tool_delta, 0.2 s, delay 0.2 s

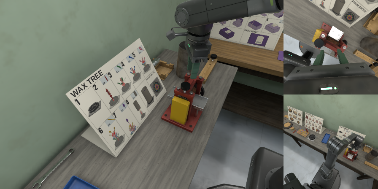R 167 396 528, 1 100 0, -4 0 100, 44. Camera 626, -3 69 72, 100 5 0

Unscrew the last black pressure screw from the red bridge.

R527459515501500552500
